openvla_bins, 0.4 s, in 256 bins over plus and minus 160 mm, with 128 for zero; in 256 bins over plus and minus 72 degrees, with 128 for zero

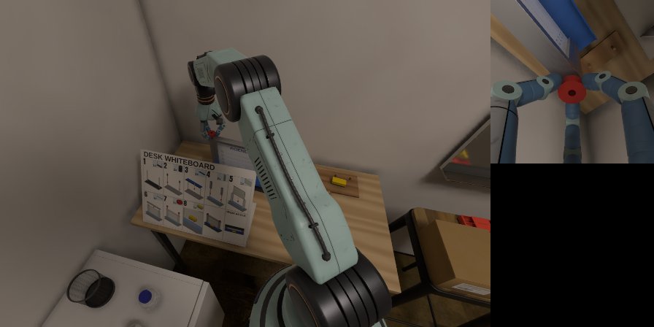R -135 -122 871, 0 66 75, -100 4 -4, 26, tips 0 -21 146, 18 10 146, -18 11 146. Base. Camera 805, 0 -66 -75

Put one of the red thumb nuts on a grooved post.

128 128 128 128 186 194 19 128 128 128 128 128 128 128 128 128 128 128 128
